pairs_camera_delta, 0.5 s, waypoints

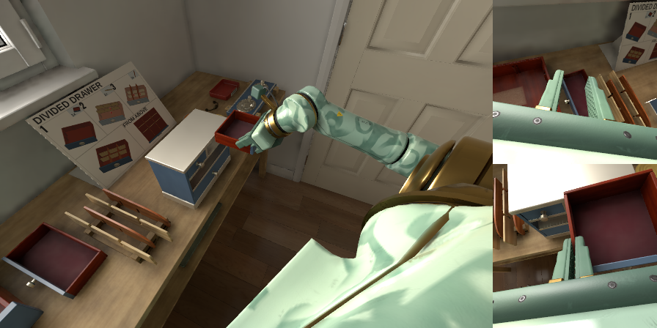R -12 -59 617, -63 25 73, 43 -68 60, 4. L -529 141 309, -50 -12 86, 80 -44 40, 32. Base. Head -42 48. Camera 666, 0 -67 -74

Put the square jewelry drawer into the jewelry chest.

R: position x=+2 y=+25 z=+42 rotation rx=-0.5 ry=+0.7 rz=-0.1 grip=-4 | L: position x=+0 y=+0 z=+0 rotation rx=+0.0 ry=-0.1 rz=+0.0 | base forward=+0 left=+0 turn_left=+0.0 | head pan=+0.1 tilt=+0.0
